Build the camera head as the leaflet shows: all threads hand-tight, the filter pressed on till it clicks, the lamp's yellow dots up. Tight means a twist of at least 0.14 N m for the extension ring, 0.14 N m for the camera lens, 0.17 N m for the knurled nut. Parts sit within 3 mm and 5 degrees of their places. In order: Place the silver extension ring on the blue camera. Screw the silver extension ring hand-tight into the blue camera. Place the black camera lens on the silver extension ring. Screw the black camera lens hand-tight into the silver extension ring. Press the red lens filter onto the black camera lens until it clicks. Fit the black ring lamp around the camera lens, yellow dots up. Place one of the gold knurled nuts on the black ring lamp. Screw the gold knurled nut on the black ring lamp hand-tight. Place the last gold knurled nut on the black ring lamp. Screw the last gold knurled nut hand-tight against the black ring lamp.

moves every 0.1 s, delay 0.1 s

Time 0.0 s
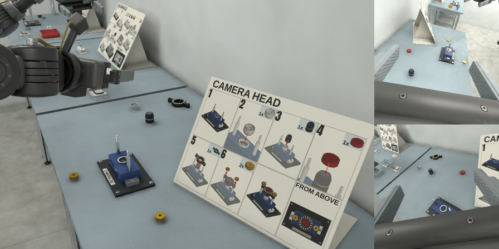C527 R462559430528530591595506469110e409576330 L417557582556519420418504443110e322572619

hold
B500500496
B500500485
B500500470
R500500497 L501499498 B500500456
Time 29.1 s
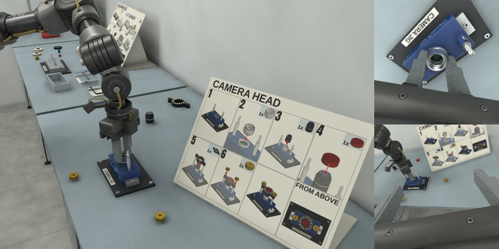C527 R427559358570530565566506426110e331576298 L461633463500600500550499587029e430544512

L500500501500558500500
L500500501500561500500
L500500501500560500500e495485493
L500500501500560500500e497490495
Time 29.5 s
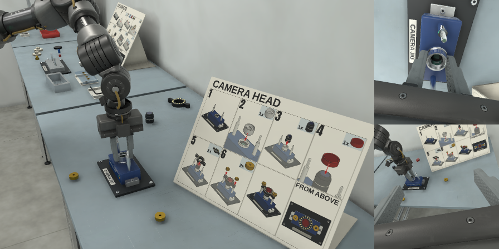C527 R427559357570530565566506426110e331576298 L461633463500600500596500527029e428539511

L500500501500559500500e499497498
L500500501501560500500e499499499
L500500501501559500500e500501499
L500500501500560500500e501502500
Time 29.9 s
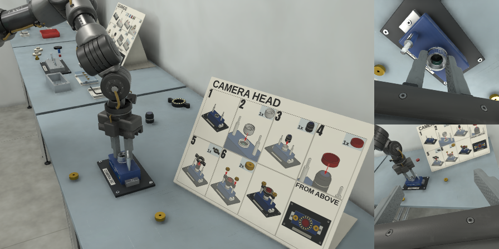C527 R427559357570530565566506426110e331576298 L461633463500600500582500443029e427536509

L500500501500560500500e500499499
L501500501500559500500e499498499
L501500501500560500500e499498499
L501500500500559500500e499499499
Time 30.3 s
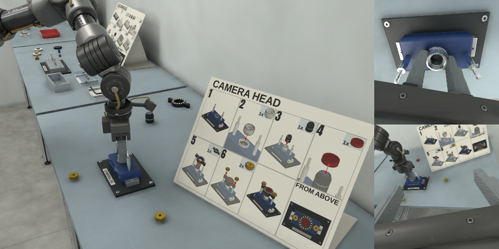C527 R427559357570530565566506426110e331576298 L461633463500600500507500400029e427536509

L501500500500560500500e500500500
L501500500500560499500e501502501
L500500500500560500500
L500500500500560500500e499498500
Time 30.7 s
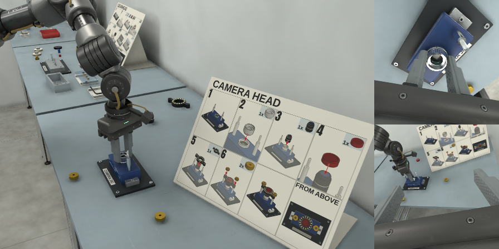C527 R427559358570530565566506426110e331576298 L461633463500600500428500431029e427536509

L500500500500559500500e501502502
L500500500500559500500e500500502
L500500500499560500500e500499500
L500500500500556500500e501503501
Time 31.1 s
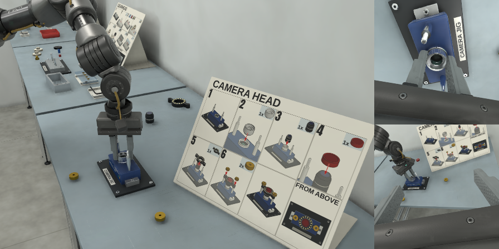C527 R427559358570530565566506426110e331576298 L461633463500600500401500511030e427536509

L500500500500537500500
hold
hold
hold
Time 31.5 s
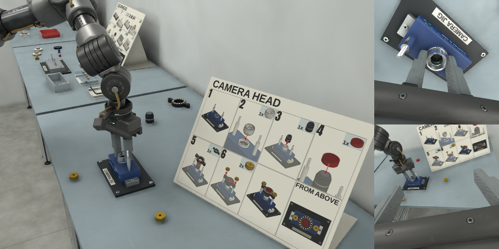C527 R427559358570530565566506426110e331576298 L461633463500600500420500560030e427536509

L500500500500512500500
L500500500500521500500
L500500500500516500500
hold
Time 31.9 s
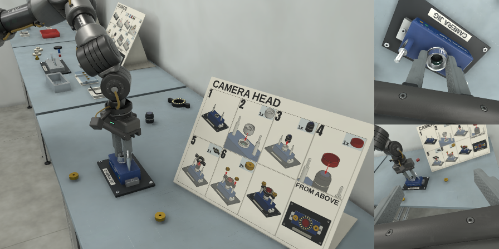C527 R427559358570530565566506426110e331576298 L461633463500600500430500572029e427535509

hold
L500500500500501500514
L500500500500501500509
hold
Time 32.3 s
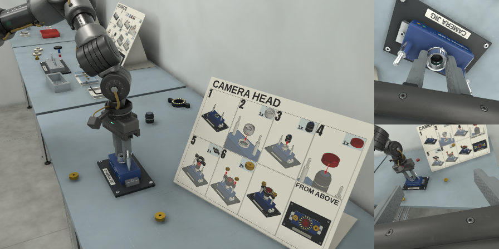C527 R427559358570530565566506426110e331576298 L461633463500600500434500575033e427535508

hold
L500498501500498500500
L500493501500490500500
L500485500500480500500
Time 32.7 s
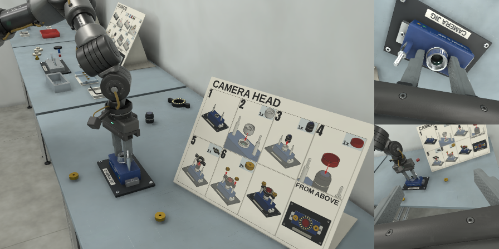C527 R427559358570530565566506426110e331576298 L461633463500600500434500575038e427535508

L500466501500474500500
L500450505499470499516
L501453520497462494500
L502470539495455490500
